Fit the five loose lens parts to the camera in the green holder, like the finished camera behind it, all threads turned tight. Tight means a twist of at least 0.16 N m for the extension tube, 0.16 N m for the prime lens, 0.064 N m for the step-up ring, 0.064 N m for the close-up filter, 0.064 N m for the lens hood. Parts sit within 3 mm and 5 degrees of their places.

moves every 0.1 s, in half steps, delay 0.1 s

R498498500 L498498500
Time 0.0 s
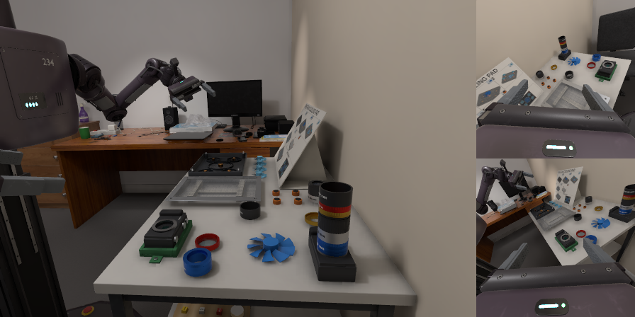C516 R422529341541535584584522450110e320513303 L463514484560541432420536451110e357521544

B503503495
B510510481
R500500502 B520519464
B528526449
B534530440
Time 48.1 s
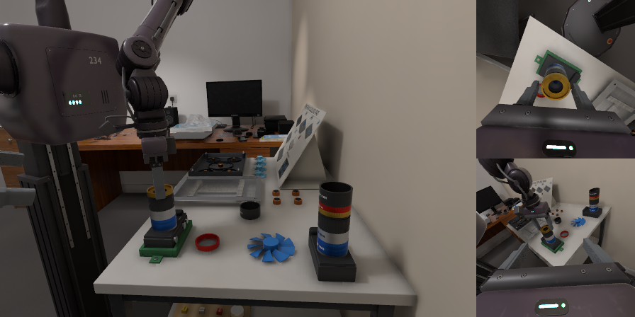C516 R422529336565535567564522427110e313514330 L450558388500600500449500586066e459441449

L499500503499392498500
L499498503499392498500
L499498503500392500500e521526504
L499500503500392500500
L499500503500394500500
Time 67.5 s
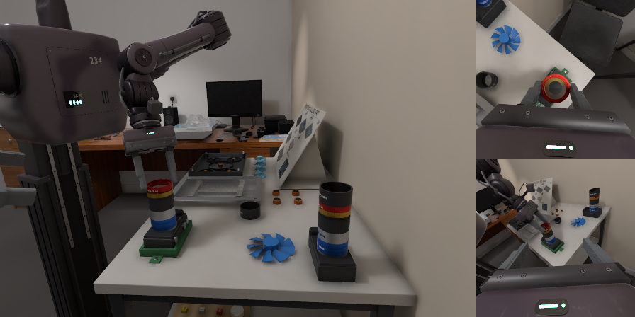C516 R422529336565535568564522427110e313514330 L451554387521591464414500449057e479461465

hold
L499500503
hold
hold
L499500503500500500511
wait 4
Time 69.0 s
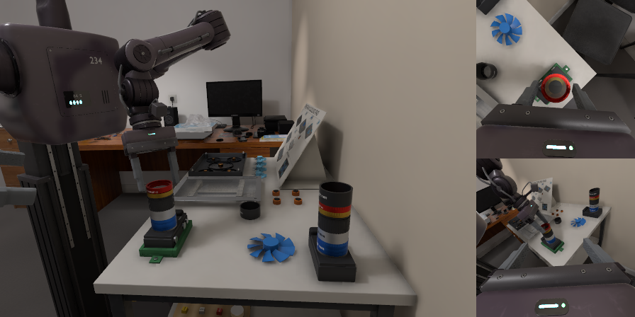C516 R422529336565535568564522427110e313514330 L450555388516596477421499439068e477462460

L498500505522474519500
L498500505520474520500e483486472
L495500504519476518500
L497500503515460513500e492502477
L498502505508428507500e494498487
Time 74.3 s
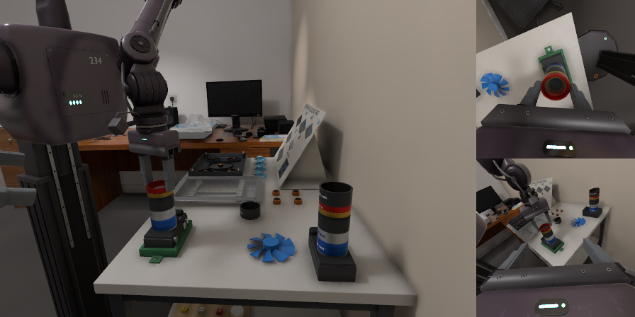C516 R422529336565535568564522427110e313514330 L450555388500600500424500565057e452435448

hold
hold
hold
hold
L499498503500494500500
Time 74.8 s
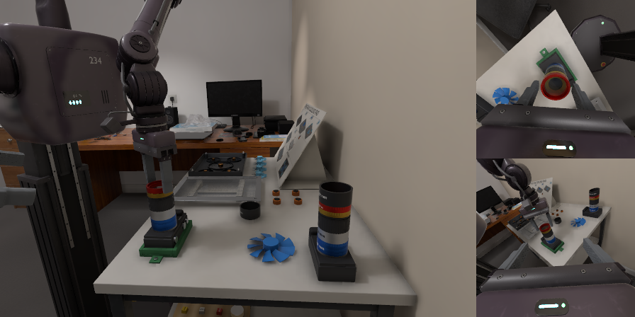C516 R422529336565535568564522427110e313514330 L450555388500600500430500571066e452435448

L499498503500456500500
L499500503499414498500
L500500504499394498500
L500500504500392500500
L499498503498392501500
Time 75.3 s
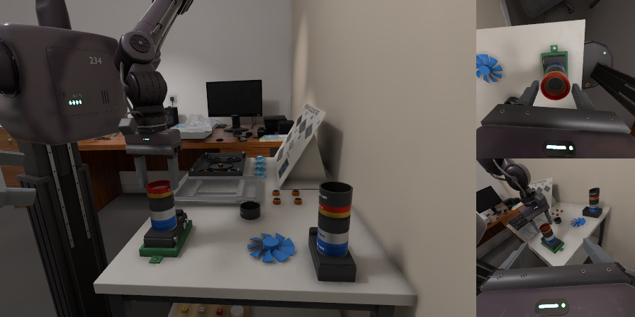C516 R422529336565535567564522427110e313514330 L450555388500600500400500504066e459440450

L499498503500392500500e526526504
L499500503500394500500
L499500503499392498500
L499498503499392498500
L499498503500392500500e518526501
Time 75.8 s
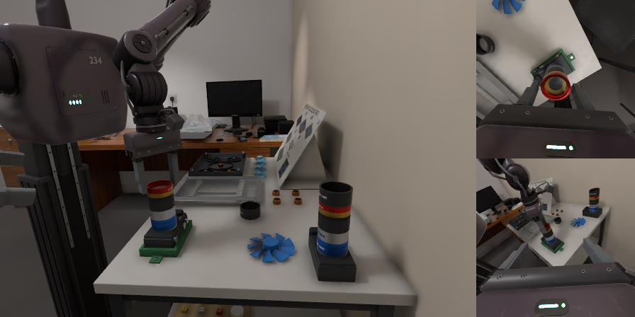C516 R422529336565535568564522427110e313513330 L450555388501600500445500417066e467448452

L499500503500392500500
L499500503500394500500
L499498503500394500500
L499498503500392500500e513526501
L499500503500392500500
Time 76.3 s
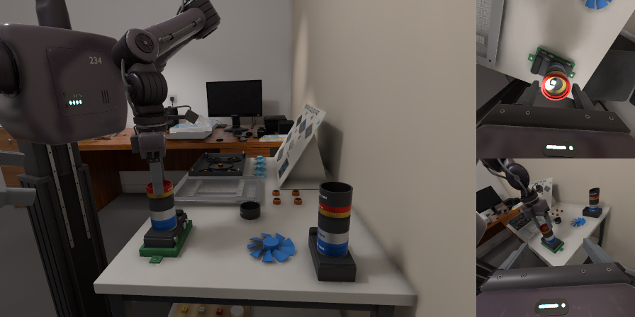C516 R422529336565535567564522427110e313514330 L450555388500600500543500410066e472456454

L499500503500392500500
L499498503500392500500e511524500
L497498503500392500500e503508497
L499500503500392500500e501504497
L499500503500394500500e500506496
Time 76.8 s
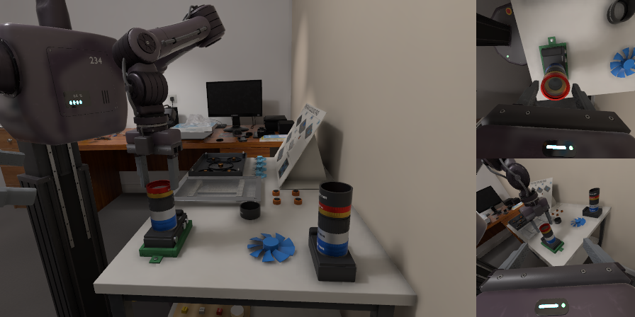C516 R422529336565535568564522427110e313514330 L450555388500600500600500490066e474460454

L499498503500398500500e497496497
L499498503499408498486
L497498503499440498500
L499500503500472500500
hold
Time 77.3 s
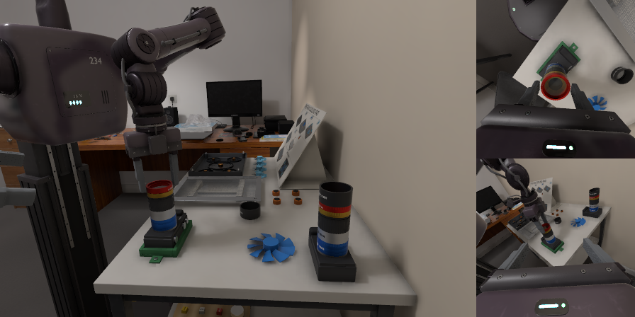C516 R422529336565535568564522427110e313514330 L450555388501600500583499555057e475462454

L499500503
hold
L499500503498500501495
hold
L499500503500500500500
hold
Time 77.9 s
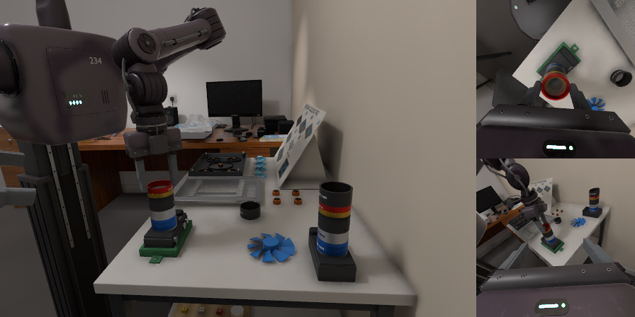C516 R422529336565535568564522427110e313514330 L450555388500600500583500556057e475462454

hold
L499500503500546500500e494488496
L499500503500592500500
L499500503500606500500e484470494
L499500503500608500500
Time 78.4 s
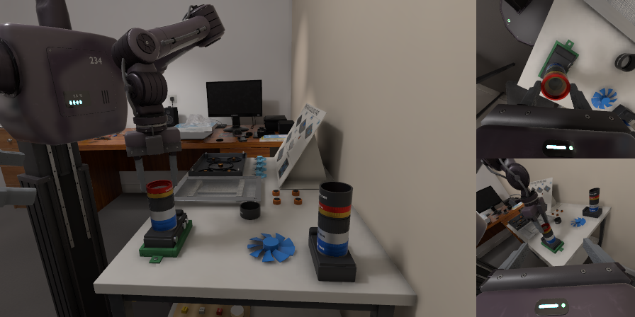C516 R422529336565535568564522427110e313514330 L450555388500600500599500515057e473458454

L499500503500608500500
L499500503500606500500e482472493
L499500503500608500500
L499500503500608500500
L499500503500608500500e477470493
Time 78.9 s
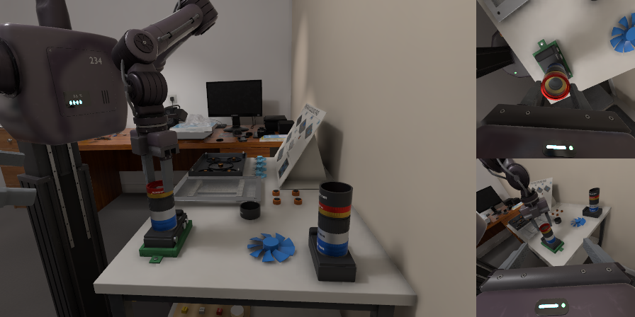C516 R422529336565535568564522427110e313514330 L450555388500600500563500423057e468450452

L499498503500608500500
L499498503500608500500
L499498503498608501500e475474494
L499498503498606501500
L499498503500606500500
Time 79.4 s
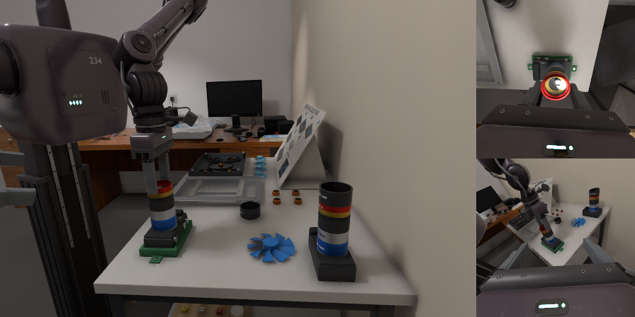C516 R422529336565535568564522427110e313514330 L450555388500600500466500406057e461442451

L499498503500608500500e468474488
L499498503498608501500
L499498503498608501500
L499498503498608501500
L499498503498606501500e483490492
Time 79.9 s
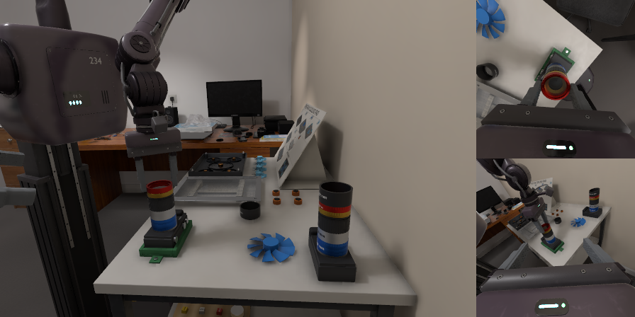C516 R422529336565535568564522427110e313514330 L450555388500600500402500481057e453436448

L499498503500606500500e494498496
L499498503500608500500e498502496
L499498503500600500510e504504498
L499498503500562500509
hold
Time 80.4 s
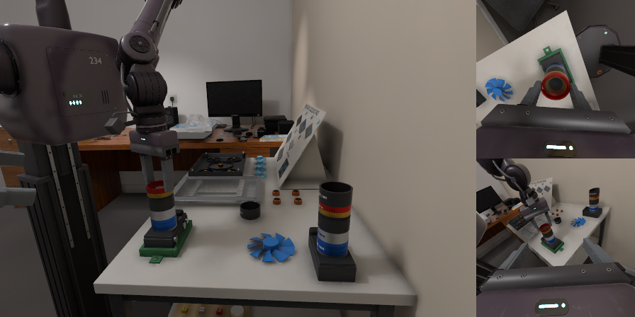C516 R422529336565535568564522427110e313514330 L450555388501600500427501569056e452435448

hold
L499500503500492500500
L499500503500456500500
L499498503498414501500
L499498503498394501500
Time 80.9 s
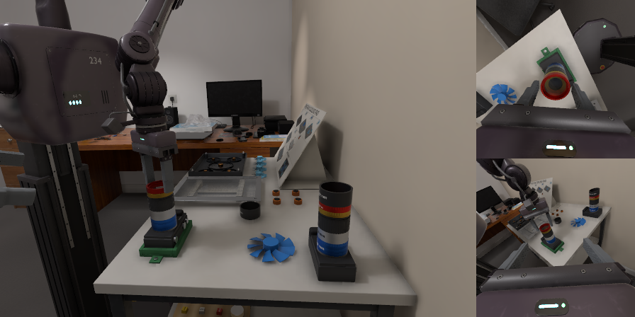C516 R422529335565535568564522427110e313514330 L450555388501600500415501553066e456437449

L499500503500392500500
L499500503500394500500e525526502
L499498503500392500500
L499498503500392500500
L499500503500392500500
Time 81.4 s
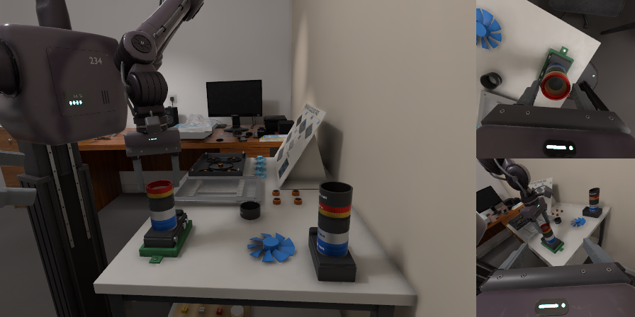C516 R422529335565535568564522427110e313514330 L450555388500600500411500455066e464445452

L499500503500392500500e520526500
L500500504500392500500
L499498503500394500500
L499498503500392500500
L499500503500392500500e515528500
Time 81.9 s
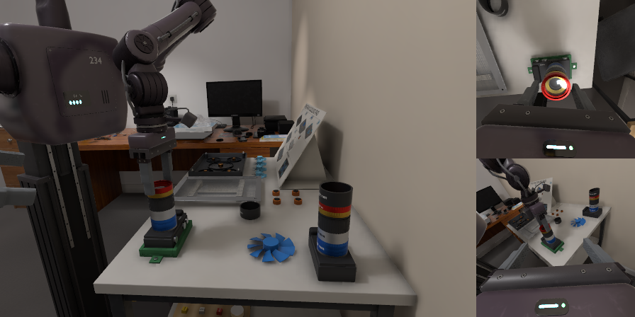C516 R422529336565535568564522427110e313514330 L450555388500600500493500400066e471453453

L499500503500394500500
L499498503500394500500
L499498503500392500500e510526498
L499500503500392500500
L499500503500392500500e500506496
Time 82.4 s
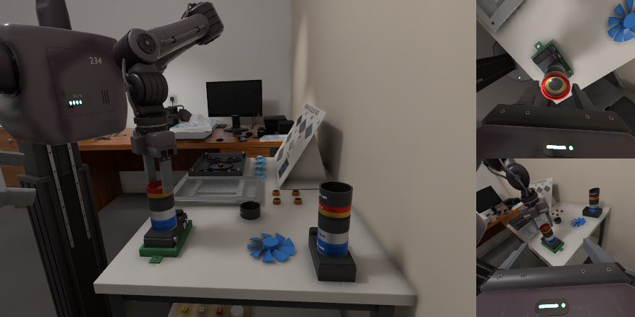C516 R422529336565535567564522427110e313514330 L450555388500600500582500442066e474461454

L499500503500392500500
L497498503500394500500e498500495
L497498503500398500500e496494495
L499498503500410500486
L499500503500440500500
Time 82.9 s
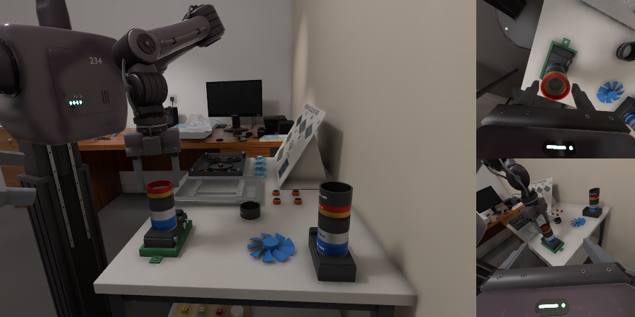C516 R422529336565535568564522427110e313514330 L450555388501600500593499537066e474461454

L501500502500472500500
L499498503500490500500
hold
hold
hold
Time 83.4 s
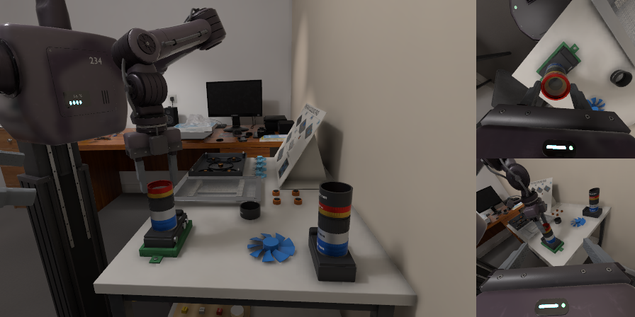C516 R422529336565535568564522427110e313514330 L450555388500600500583499556057e475462454

hold
L499498503500546500500e494488496
L499498503500590500500
L499498503500604500500e484470494
L499498503500606500500
L499498503500606500500
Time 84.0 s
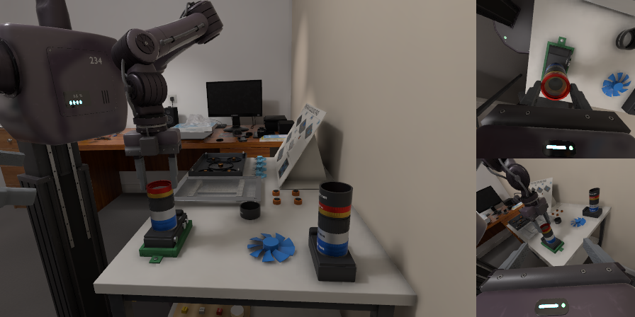C516 R422529336565535568564522427110e313514330 L450556388501600500599499485057e472456453

L499498503500606500500e482472495
L499498503500606500500
L499498503500606500500
L499498503500606500500e479472492
L499498503500606500500
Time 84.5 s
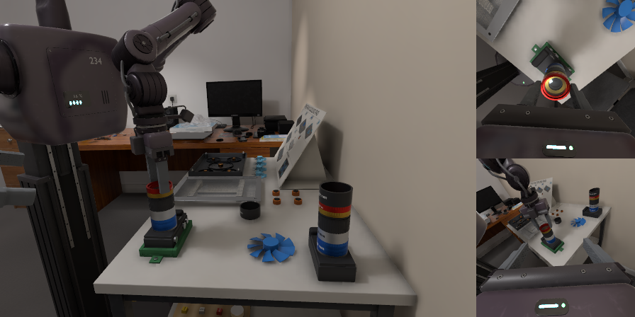C516 R422529336565535568564522427110e313514330 L450556388501600500539500408057e467449452

L499498503500606500500
L499498503500608500500e472472491
L499498503500606500500
L499498503500606500500
L499498503500606500500e470474487
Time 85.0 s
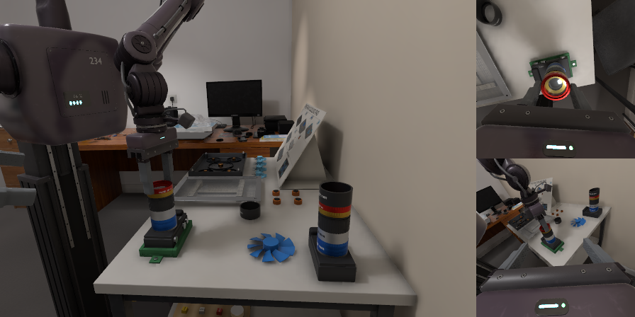C516 R422529336565535568564522427110e313514330 L450556388500600500442500418057e461442451

L499498503500606500500
L499498503500606500500
L499498503499604498500
L499498503499592498500
L499498503500576500500e486494493
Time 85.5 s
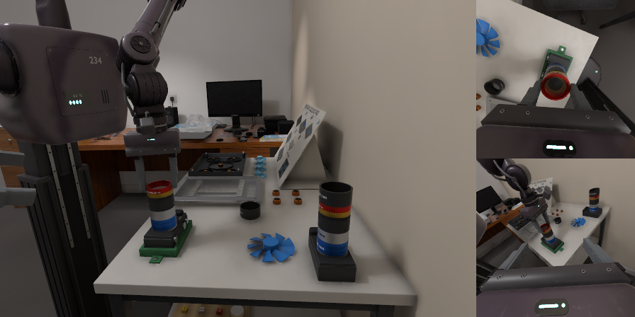C516 R422529336565535568564522427110e313513330 L450556388500600500400500501057e453435448

L499498503500556500500
L499498503500540500500
L500498504500522500500
hold
hold
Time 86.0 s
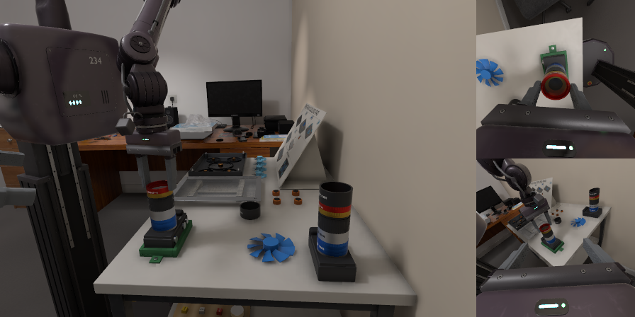C516 R422529336565535568564522427110e313514330 L450556388500600500405500531057e451435448

L499498503500502500521
hold
hold
hold
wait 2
L499498503497500499500
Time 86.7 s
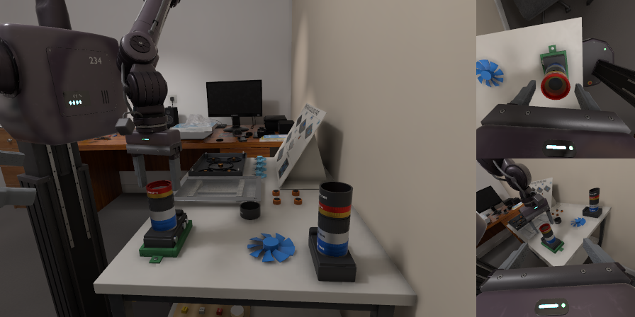C516 R422529336565535568564522427110e313514330 L450555388500600500405500532078e451434448

L500488504492494497500
L501476508486486493500
L507470515478486490500
L510472522473488488500
L518478531468488488500
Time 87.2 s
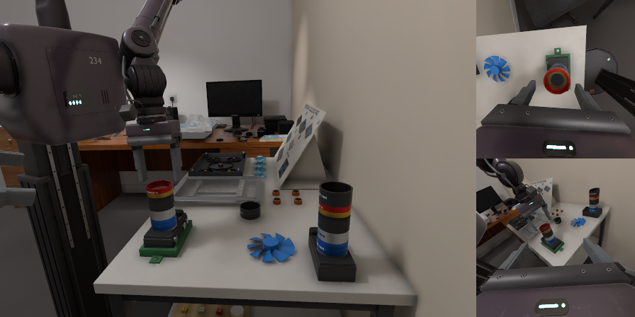C516 R422529336565535568564522427110e313514330 L451550391508599485403511522078e452430458

L529484540468488488500
L548498549474482492500e549518581
L567512556480476496500e578552592
L579526559489472500500e583574592
L582536555494472505500e573586585
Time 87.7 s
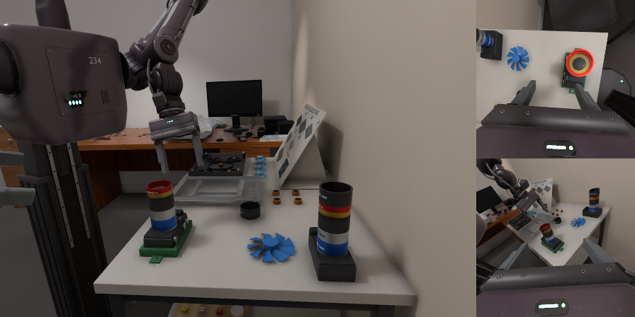C516 R422529336565535567564522427110e313514330 L467551404519592467402520499078e467438483

L579544550497472508500e562594580
L578548546495470509500e548600577
L576552543493470510500e534602575
L577556540491470510500e521602572
L573562540490470511500e510602566
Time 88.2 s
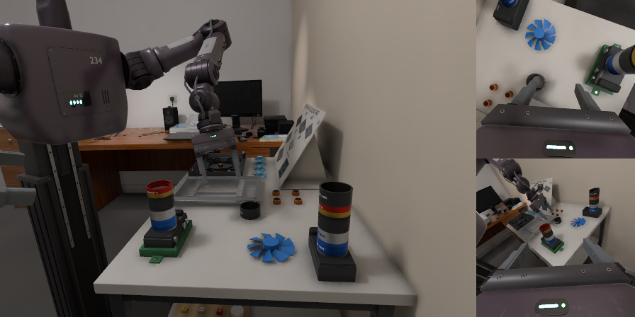C516 R422529336565535567564522427110e313513330 L489565416520592467405510471078e479465505

L565566537489472509500e501592552
L550558528491476509500e499564531
L531544519494482505500
L513522510496490502500
hold
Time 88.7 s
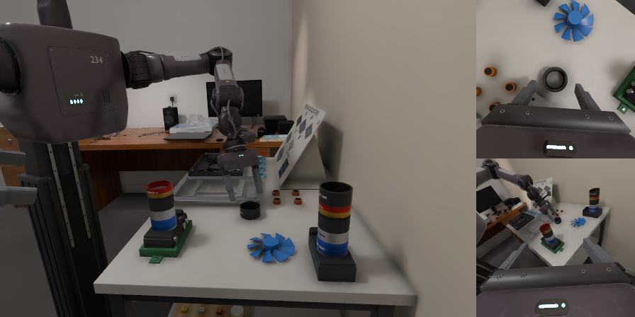C516 R422529336565535567564522427110e313513330 L500579422520591465412501453078e479480513

L500498500
hold
L500500500
L501508497
L503518492498500501500
L505530487
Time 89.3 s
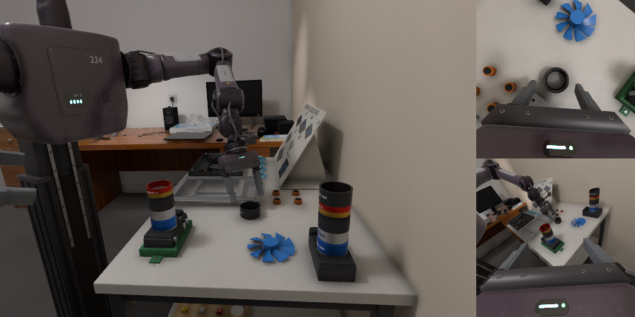C516 R422529336565535568564522427110e313513330 L501580421520591464412501452078e479481512

L507536486
L506528489
L503518492
L501510497
L498502501500500500500
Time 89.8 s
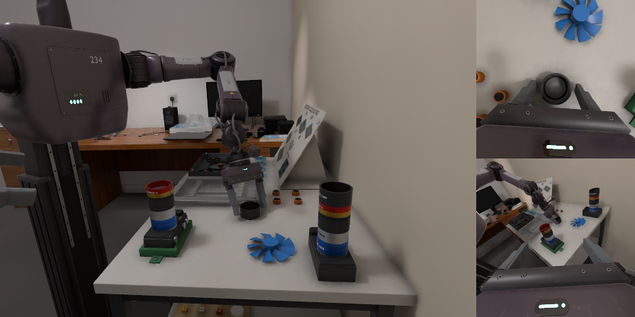C516 R422529336565535567564522427110e313513330 L503588418520591464412500452078e481485507

hold
L499498503500500500474
hold
hold
hold
hold
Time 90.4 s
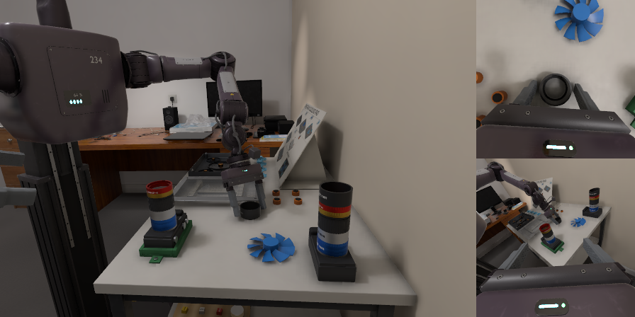C516 R422529336565535568564522427110e313513330 L502588418519591464412500452060e481485507

hold
hold
hold
L493474499500498500500
L484448494501498497500
L470432487502498495500e499464494
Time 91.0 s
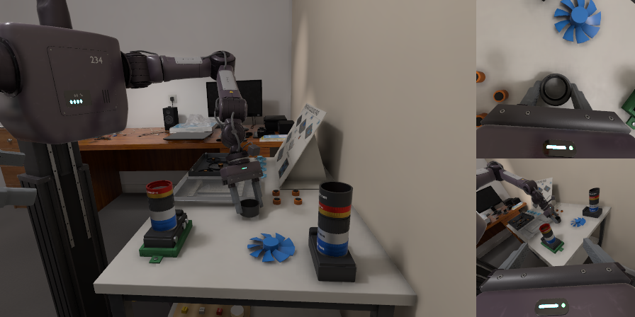C516 R422529336565535568564522427110e313513330 L501583417520591464413501452057e481482508

L457426482504498494500
L451422478504498494500
L450422476502498495500
L449424475
L447428474499498503500
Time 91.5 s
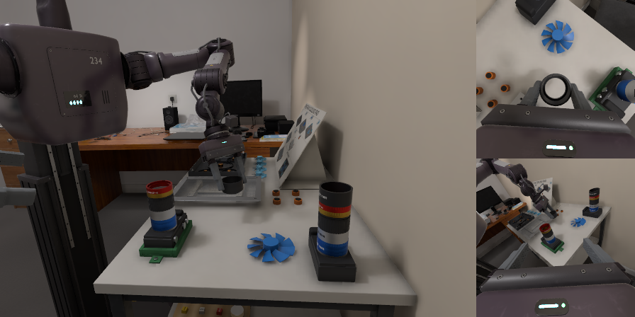C516 R422529336565535568564522427110e313514330 L488562411526591467414506450057e481472503

L438438469
L427448465499500503500e501462449
L424458462497500503500e500464441
L420466459498500505500
L418478460
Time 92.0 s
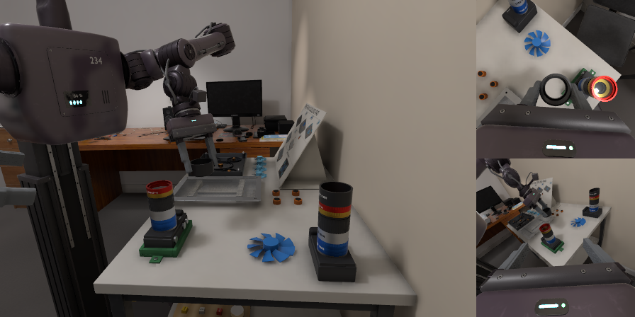C516 R422529335565535568564522427110e313513330 L469548400523591465414502449057e481463489

L419486462499502503500
L436496470497500503500
L453506479
L476506491499500503500
hold
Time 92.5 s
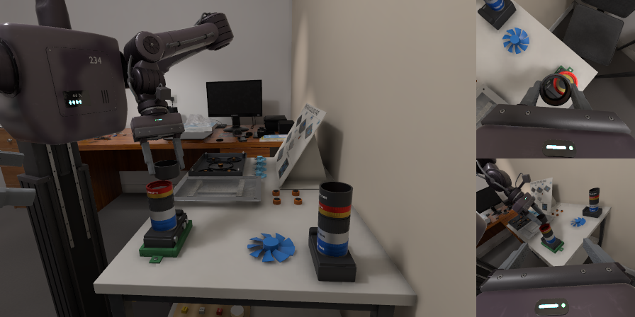C516 R422529335565535568564522427110e313513330 L454548392521591465414500449057e480461474

hold
hold
hold
L492500493
L487502482
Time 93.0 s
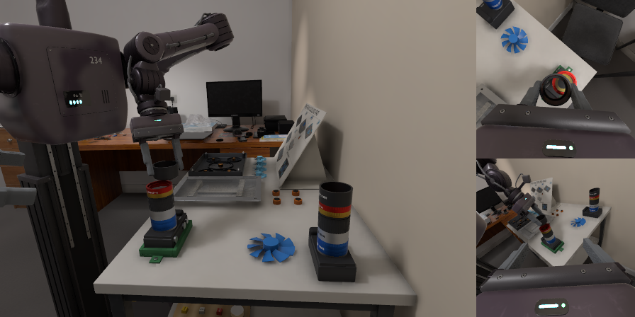C516 R422529336565535567564522427110e313513330 L453548392520591465414500449057e480461473

L486504478
L487504482499500498500
L491504491e493496479
L497504499
L499506503
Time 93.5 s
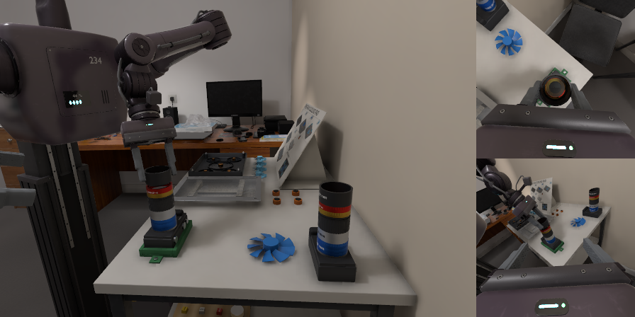C516 R422529335565535568564522427110e313514330 L451549387521591465414500449057e479461466

L499506503
L499506503
L499504503
hold
L499500503
hold
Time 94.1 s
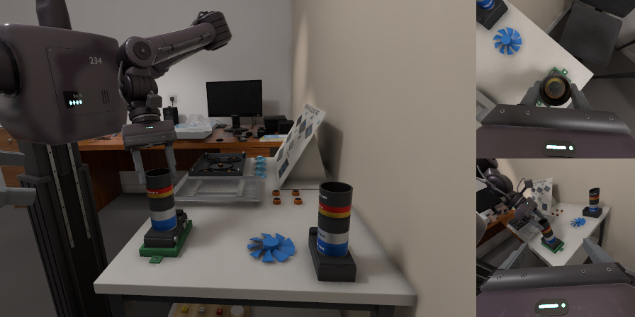C516 R422529336565535568564522427110e313514330 L451551387521591465414500449057e479462466

hold
L499500503500500500512
hold
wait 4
L499498503504494505500
L498498505514484511500
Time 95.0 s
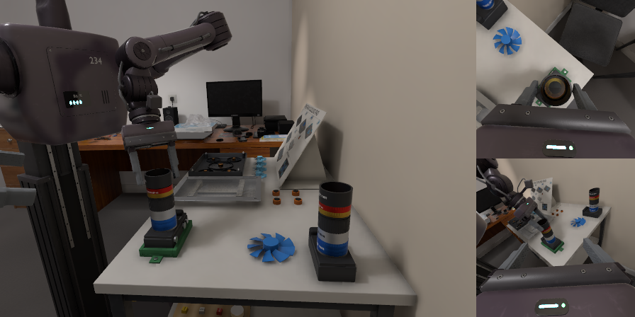C516 R422529336565535568564522427110e313514330 L451551387521592465414500449069e479462465

L498498505518478516500
L497498503521476517500e490494472
L498500505522476519500e483480472
L498500505519476518500
L496500506519476518500e486490473
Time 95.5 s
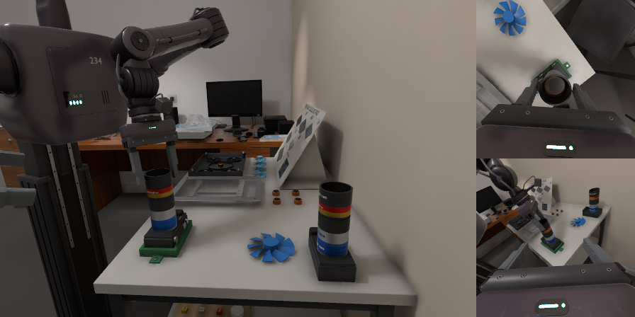C516 R422529335565535568564522427110e313514330 L450551388511598486427498432069e476459459

L496500506522474519500e481482471
L500500504515458515500
L499500503505428506500e492494488
L499498503501406502500
L497498503500402500500e496496495
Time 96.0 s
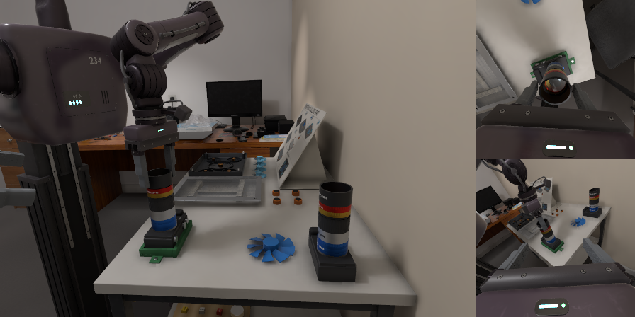C516 R422529335565535568564522427110e313513330 L450551388500600500467500406069e473457455

L499500503500400500500e497498497
L499498503500400500500e499502498
L499498503500400500500e499500498
L499498503500400500500e501504497
L499500503499400498500e498498496
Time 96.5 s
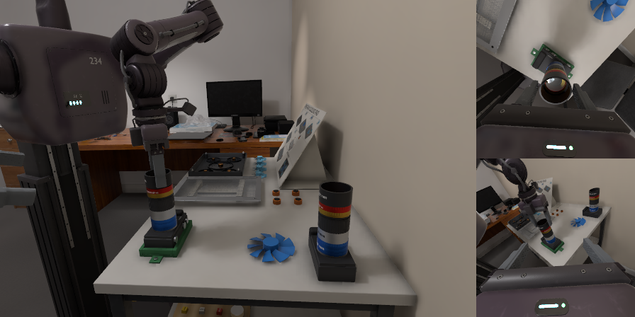C516 R422529336565535568564522427110e313514330 L450551388500600500558500419069e473457455

L499500503499400498500
L499498503500400500500e498498496
L499498503498400501500e497496499
L499498503500400500500
L499500503500400500500e501506497
